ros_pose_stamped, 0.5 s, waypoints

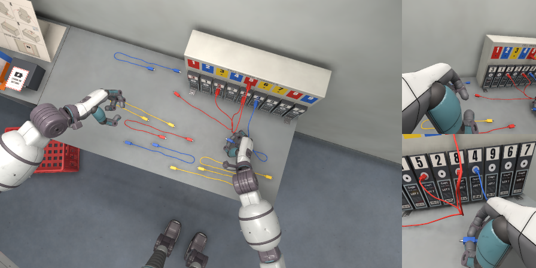R 668 20 22, 15 57 -81, 97 -25 0, 1, tips 24 41 133, 28 70 136, 9 55 79. L 552 434 267, 7 -60 -80, -98 -20 7, 13, tips 24 -34 134, 26 -82 135, 9 -54 93. Base. Camera 463 57 1286, 14 7 -99, 43 -90 -1
right_pose: {position: {x: 0.6682, y: 0.0199, z: 0.0216}, orientation: {x: -0.752, y: -0.582, z: -0.247, w: 0.189}}
right_gripper: {position: 0.0014}
right_thumb: {thumb_x: 0.0241, thumb_y: 0.0408, thumb_z: 0.1334}
right_index: {index_x: 0.0276, index_y: 0.0698, index_z: 0.1355}
right_middle: {middle_x: 0.0091, middle_y: 0.0554, middle_z: 0.0791}
left_pose: {position: {x: 0.5525, y: 0.4335, z: 0.2666}, orientation: {x: 0.740, y: -0.593, z: 0.224, w: 0.223}}
left_gripper: {position: 0.0129}
left_thumb: {thumb_x: 0.0241, thumb_y: -0.0344, thumb_z: 0.1336}
left_index: {index_x: 0.0257, index_y: -0.0815, index_z: 0.1354}
left_middle: {middle_x: 0.0089, middle_y: -0.0540, middle_z: 0.0925}
base: {forward: 0.0000, left: 0.0000, turn_left: 0.000}

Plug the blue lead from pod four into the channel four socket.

right_pose: {position: {x: 0.6684, y: 0.0197, z: 0.0322}, orientation: {x: -0.752, y: -0.582, z: -0.247, w: 0.189}}
right_gripper: {position: 0.0000}
right_thumb: {thumb_x: 0.0250, thumb_y: 0.0439, thumb_z: 0.1323}
right_index: {index_x: 0.0282, index_y: 0.0666, index_z: 0.1342}
right_middle: {middle_x: 0.0091, middle_y: 0.0554, middle_z: 0.0831}
left_pose: {position: {x: 0.5524, y: 0.4337, z: 0.2665}, orientation: {x: 0.741, y: -0.592, z: 0.224, w: 0.224}}
left_gripper: {position: 0.0131}
left_thumb: {thumb_x: 0.0238, thumb_y: -0.0340, thumb_z: 0.1332}
left_index: {index_x: 0.0256, index_y: -0.0814, index_z: 0.1354}
left_middle: {middle_x: 0.0089, middle_y: -0.0540, middle_z: 0.0915}
base: {forward: -0.0001, left: -0.0001, turn_left: 0.000}
